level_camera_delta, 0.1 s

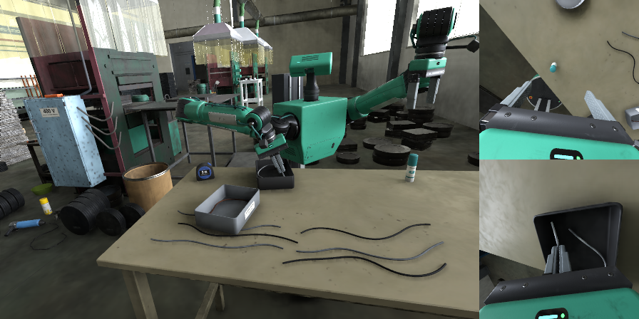R 127 350 825, 35 93 -1, -93 36 2, 3. L 538 126 734, 0 100 0, -85 0 -52, 110. Camera 398, -3 34 94, 100 8 0

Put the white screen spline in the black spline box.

R501514500499500486501 L500500500500500500500
